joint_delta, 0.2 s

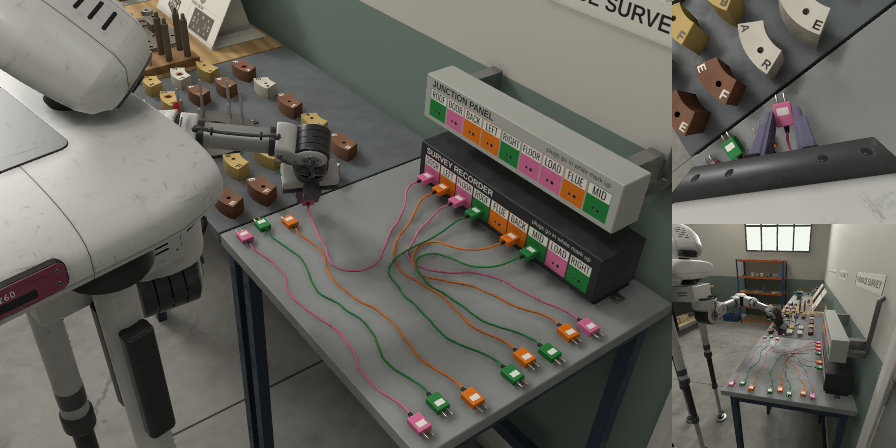R joints -77 95 94 120 -63 -89 -101, 705 217 47, 28 42 -86, 83 -56 0, 24. Torso joints 617. Base. Camera -122 -757 941, 54 58 -60, 73 -68 0

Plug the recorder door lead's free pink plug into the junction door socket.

R514526466490464524577476
